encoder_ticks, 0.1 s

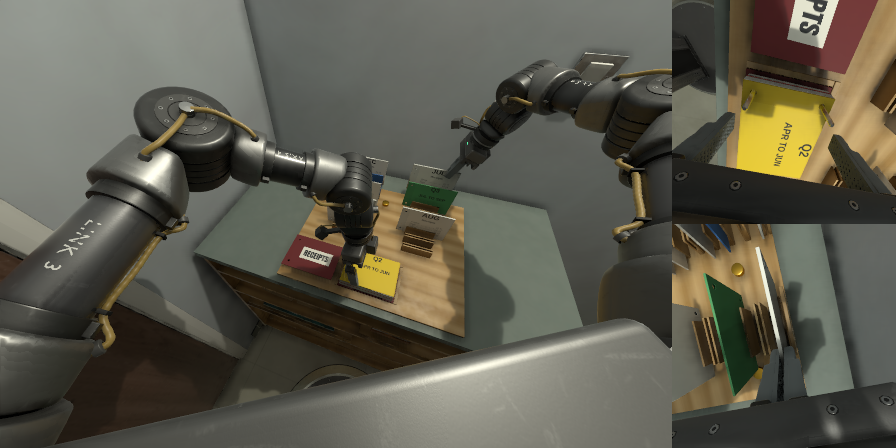R joints 105 46 -123 60 -62 33 49, 631 -479 150, 15 27 -95, 87 -50 -1, 3. L joints 99 -17 -113 89 -56 9 -103, 410 -135 73, -4 -14 -99, 87 -50 4, 110. Torso joints 801. Base. Camera 126 -15 611, 62 -11 -78, -18 -98 0
3244,2575,645,2728,1346,2420,2608,3,3172,1858,763,3059,1409,2147,876,110,801,0,0,2048

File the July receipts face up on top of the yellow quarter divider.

3299,2569,641,2725,1294,2437,2597,0,3223,1882,800,3154,1404,2067,932,110,801,0,0,2048
